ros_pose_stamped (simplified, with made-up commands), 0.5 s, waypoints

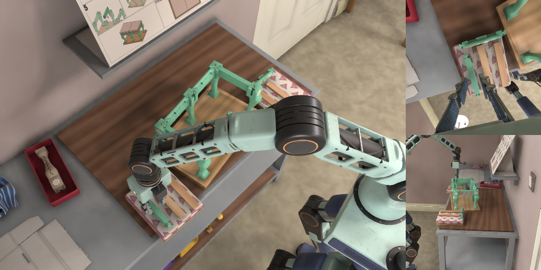R 539 327 893, 0 0 -100, -23 -97 0, 34. Base. Camera 204 609 1966, 28 -44 -85, -82 -57 2
pose: {position: {x: 0.5390, y: 0.3267, z: 0.8927}, orientation: {x: -0.993, y: 0.118, z: -0.001, w: 0.001}}
gripper: {position: 0.0340}
base: {forward: 0.0000, left: 0.0000, turn_left: 0.000}

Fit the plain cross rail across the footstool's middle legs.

pose: {position: {x: 0.5403, y: 0.3288, z: 0.8608}, orientation: {x: -0.993, y: 0.118, z: -0.002, w: 0.003}}
